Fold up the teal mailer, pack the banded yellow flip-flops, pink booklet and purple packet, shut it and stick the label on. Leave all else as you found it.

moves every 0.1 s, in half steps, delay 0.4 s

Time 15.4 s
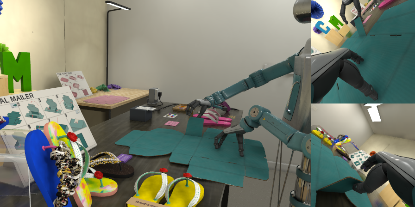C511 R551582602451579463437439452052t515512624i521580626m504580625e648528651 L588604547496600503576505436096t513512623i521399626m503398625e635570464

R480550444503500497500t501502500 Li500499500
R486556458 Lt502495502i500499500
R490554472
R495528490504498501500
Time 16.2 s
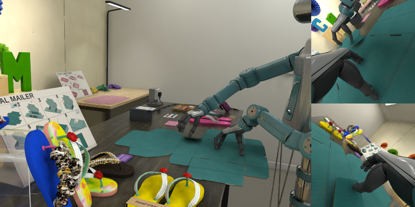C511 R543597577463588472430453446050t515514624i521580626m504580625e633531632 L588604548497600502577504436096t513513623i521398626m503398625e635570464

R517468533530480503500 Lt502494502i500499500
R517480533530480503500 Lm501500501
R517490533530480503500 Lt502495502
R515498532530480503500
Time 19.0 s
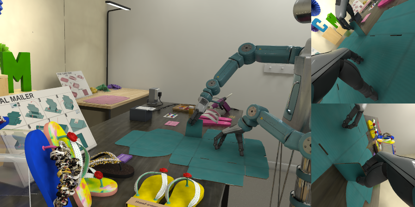C511 R553588600456588516466500406005t515534624i521554626m504556625e628497639 L588604548497600502577504436096t513514622i521399626m503399625e635570464

Rt504531485i497478489m501491494
Rt504534482i496476487m501490494 Lt502492503i500501500m501499501
Rt504535482i495475487m501489495 Lt502488504i500503501m501501501
R509494497t504534482 Lt502487504i500503501
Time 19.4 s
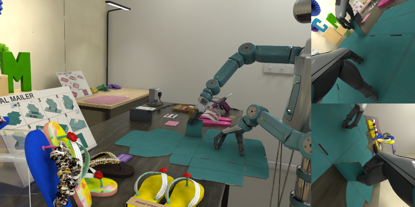C511 R553588600456588516466500406000t515537624i522551626m504552625e628497639 L588605548497600502577504436096t513514622i521399626m503399625e635570464

R523486493i496474486
R545480484 Lt503490503i500499500m501500501
R563480480 Lt503492503
R575486475501500498500 Lt503493502i500498499
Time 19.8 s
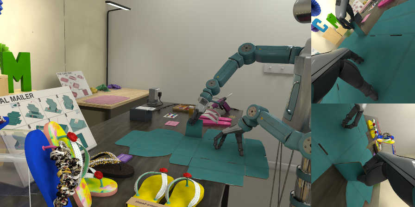C511 R554587599456588516466499406000t515538624i521550625m507551624e629496639 L588605548496600503577504436096t513513622i521401626m503399624e635570464

R578498470501502496500t506535481i497476487m498491495 Lt503491503
R576512465499510496500 Lt503491503m500498501
R569526459497518497500 Lt504492503
R555536458497528497500e491538495 Li500496499
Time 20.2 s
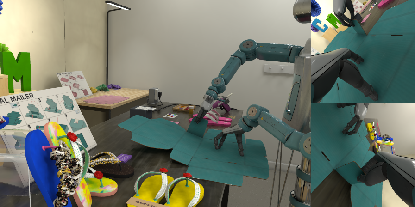C511 R563583597455588516465500406000t515538624i521549625m507550624e633490644 L589605548496600503576505435096t512514622i521402627m504400624e636570464

R537538461499534496500t509534481i497475486e488556492 Lt504490503i500497499e500498492
R517534465499538496500e489568488
R503528470497540495500e487564481 Lt504491503i500497499
R496522474497540495500e480552469 Lt504492503
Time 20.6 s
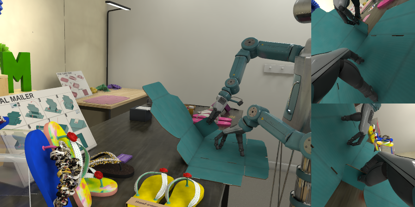C511 R577585590456587521456499410000t513539624i521550625m506551624e633492645 L589605548496600503576505435096t511515622i521403627m505400624e635570464

R488518477499540496500t510533483e475540459
R487518481501534498500e477532459 Li500496499m500497501
R488520484500526500500e482526465
R492522491502516501500 Lt504490503i500498499m499498501
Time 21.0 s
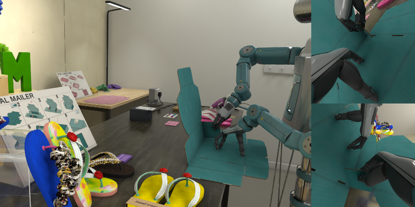C511 R580590583464588532433499426000t513539623i521550626m506551624e630504641 L589605548496600503576504435096t511515621i521402627m505400624e634569463

R497524497 Lt504489503i500501500m499499501
R497520501501502498500
Lt504491503i499500500m499499501
Li500499500m500498501
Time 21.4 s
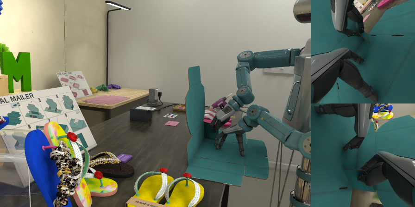C511 R578591580471587540418499443000t514539623i521550626m506551624e626509634 L589605548496600503576505435096t512515622i521399626m505400624e634569463

Lt504492503
Rt509534482i496473485 Li500499500
R496514505 L500526494t503485504i500507501m499506501
R496518505 L503510490500500500500t504472506i499515502m499510501
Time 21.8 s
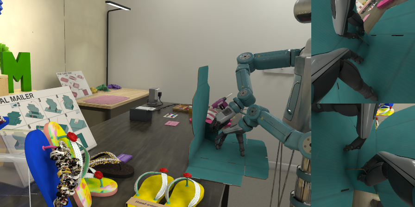C511 R578593579471586542417500444000t515539623i521551626m506550624e626510633 L589605548497600503576504435096t511515622i521399626m505400624e634569463

R496520505 L511494485505504504500t504458505i499524502m500516501
R498518508 L527482475515512511500t504454502i499523500m500515500
L539478468522518517500t503462498i500517499m500510500
Rt504533482i496474486 L547478462525520520500t500518497i501489498m500498500
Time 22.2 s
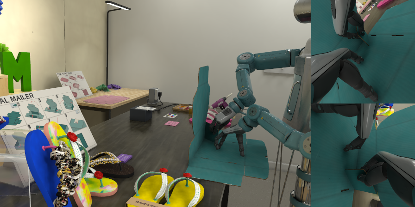C511 R578593579471586542417500444000t516539623i522551626m506550624e626510632 L589604547497600502576504435096t512513622i521402626m505399624e635569463

L544482466523518520500t499525498i501485498
L525490480514512510500
hold
hold
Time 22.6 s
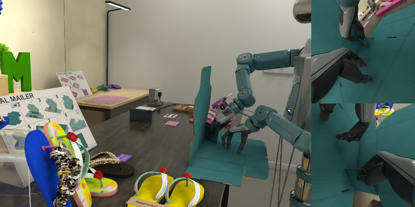C511 R578593579471586541417499444000t516539623i522551626m506550623e626511632 L596600542489598514569517429030t516468625i520428627m504417625e642564447

R497502501500500500500 L497502501
hold
hold
L500500500
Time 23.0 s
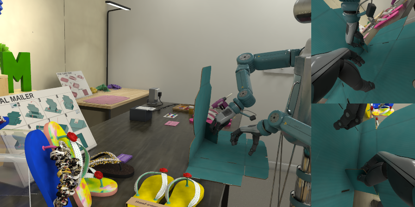C511 R578593579471586541417499444000t515539623i522551626m506550623e626511632 L600598539484596523562528427067t515494624i521412625m504412625e645560441

hold
L501500498
R501516503499500497500 L509498492505504504500
R505522506497500495500 L519494485510508509500
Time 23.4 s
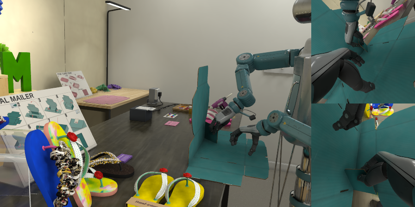C511 R578593579471586542417499444000t515539623i522551626m506550624e626510632 L600598539484596523562528427067t515494624i521412625m504412625e645560441

R504522508 L525492480514510510500
L525490479514512510500
L533490475519516514500
L544488467523518520500
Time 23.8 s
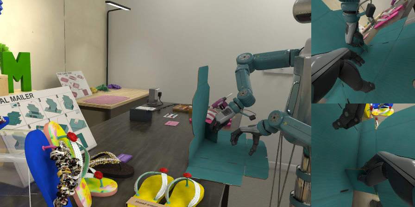C511 R578593579471586541417499444000t515539623i522551626m506550624e626511633 L602598538483595525560531426067t515494624i521412625m504412625e647558437

L552498466528520519500
L553508470528520517500
L553514472531518516500
L552520474531518516500
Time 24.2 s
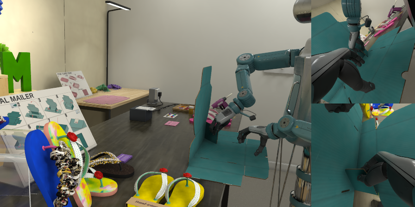C511 R578593579471587541417499444000t515539623i522551626m506550624e626511633 L608595533477589539549545425068t515494624i521412625m504412625e655549427

L538536478529516513500
L517548486526514510500
L485534502519510508500
L465506512510506503500
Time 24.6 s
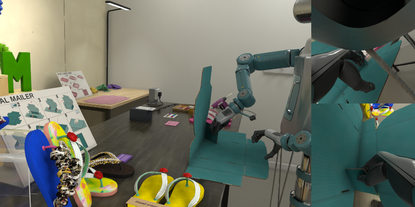C511 R578593579471587541417499444000t515539623i522551626m506550624e626511633 L620596527473575560531566432068t515494624i521412625m504412625e672544427

L467466517501504498500
L478436516494504498500
L475422528489506496500
L464424541485508495500t498496501
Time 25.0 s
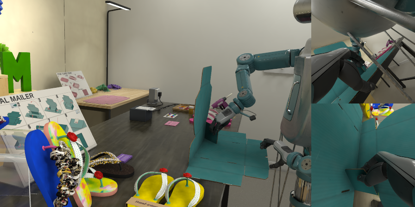C511 R578593579471587541417499444000t515539623i522551626m506550624e626511633 L620602526474561575520579442068t515494624i521412625m504412625e671550432

L453436550483508495500t498495501
L448450553481506494500t498494501
L444466552480504496500t497492501
L440480551482502497500t497491500
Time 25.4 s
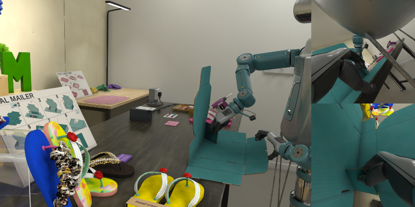C511 R578593579471586541417499444000t515539623i522551626m506550624e626511633 L616590530478567571520575436071t517498624i521412625m504412625e659545424

L437494548480500496500t497490500e379492538
L433510548479500493500t497490500
L435520547479500493500t497491500
L445524537482498497500
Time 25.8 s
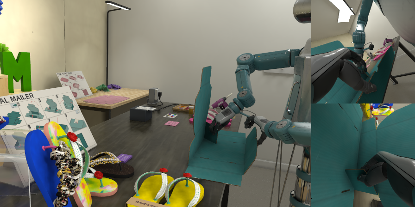C511 R578593579471586541417499444000t515539623i522551626m506550624e626511633 L605581541484578561521563425072t516499624i521412625m504412625e629542425

L461522524488498498500t496493500
L480514511
L496504499t496496500
L515492484503498503500t496498500
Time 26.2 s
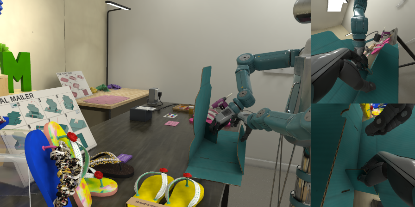C511 R578593579471586541417499444000t515539623i522551626m506550624e626511633 L594584549487586550524552418067t516494624i521412625m504412625e610541436

L532486464507496504500
L546486439510492503500t497502500
L548490427510492503500t498503500
L536498425508492502500t499504500e585468441
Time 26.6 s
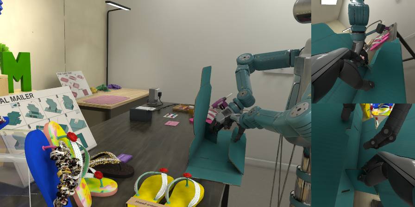C511 R578593579471586541417499444000t515539623i522551626m506550624e626511633 L591586550487587547525549416063t515490625i521412625m504412625e610542436

L523506432506492502500t499504499e580468451
L516512434506494502500t500503499e587476462
L508516427504494501500
L498518418502492501500t502501500
